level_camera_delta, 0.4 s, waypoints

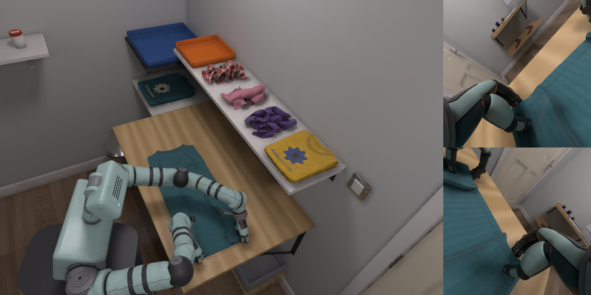R -22 1314 601, -3 100 3, 70 5 -71, 25, tips 13 19 104, 18 57 105, 3 56 106. L 177 1316 701, -2 100 4, -47 -4 88, 26, tips 12 -18 105, 18 -56 106, 3 -56 106. Base. Camera 1330, 5 72 69, 100 -7 0

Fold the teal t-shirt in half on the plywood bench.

R499502500500500500485t500506500i500491500m500491500 L500503500500500500485t500496499i500510499m500510499 B500500500
